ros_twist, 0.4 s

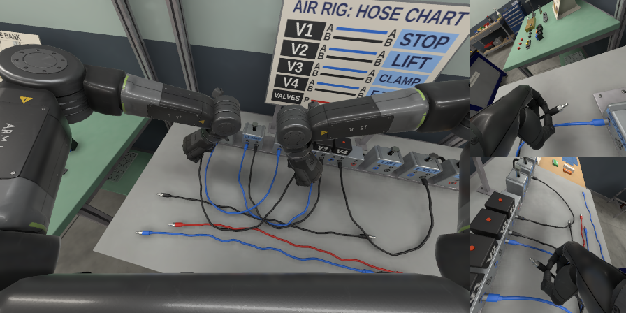R 350 -194 945, 28 12 -95, -53 -81 -26, 0, tips 18 38 106, 19 54 108, 6 45 62, -10 43 56, -22 42 51. L 424 108 945, 17 -9 -98, 7 -99 10, 0, tips 18 -38 106, 19 -53 107, 6 -45 63, -10 -42 56, -22 -42 51. Base. Head 0 54. Camera 70 -1 1426, 58 0 -82, 0 -100 0

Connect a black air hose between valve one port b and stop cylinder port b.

right_twist: {linear: {x: 0.077, y: 0.031, z: -0.066}, angular: {x: 0.12, y: 0.28, z: 0.63}}
right_gripper: {position: 0.001}
right_thumb: {thumb_x: 0.000, thumb_y: 0.000, thumb_z: 0.000}
right_index: {index_x: 0.000, index_y: 0.000, index_z: 0.000}
right_middle: {middle_x: 0.000, middle_y: 0.000, middle_z: 0.000}
right_ring: {ring_x: 0.000, ring_y: 0.000, ring_z: 0.000}
right_little: {little_x: 0.000, little_y: 0.000, little_z: 0.000}
left_twist: {linear: {x: 0.043, y: -0.106, z: -0.065}, angular: {x: 0.12, y: 0.29, z: -0.51}}
left_gripper: {position: 0.000}
left_thumb: {thumb_x: 0.000, thumb_y: 0.000, thumb_z: 0.000}
left_index: {index_x: 0.000, index_y: 0.000, index_z: 0.000}
left_middle: {middle_x: 0.000, middle_y: 0.000, middle_z: 0.000}
left_ring: {ring_x: 0.000, ring_y: 0.000, ring_z: 0.000}
left_little: {little_x: 0.000, little_y: 0.000, little_z: 0.000}
cmd_vel: {linear: {x: 0.000, y: 0.000}, angular: {z: 0.000}}
head: {pan: 0.00, tilt: 0.00}
